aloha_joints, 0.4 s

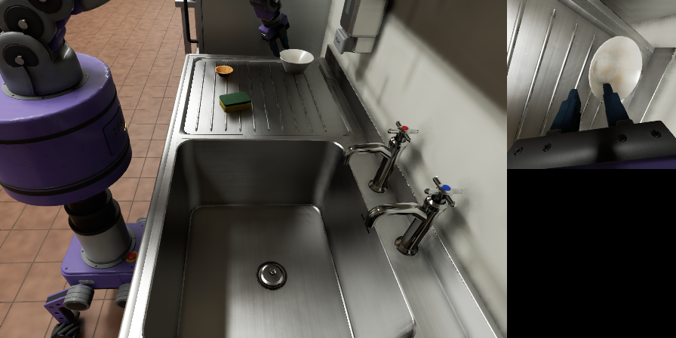R joints -9 23 -20 10 10 13 98, 657 447 1001, 38 27 -89, 72 51 46, 36. Torso joints 190. Base. Camera 460 -706 1472, 8 73 -68, 100 -6 5
[-0.156, 0.402, -0.346, 0.181, 0.181, 0.221, 1.709, 0.39, 0.190, 0.000, 0.000, 0.000]

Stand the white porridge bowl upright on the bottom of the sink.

[-0.166, 0.416, -0.335, 0.171, 0.139, 0.219, 1.725, 0.39, 0.190, 0.000, 0.000, 0.000]
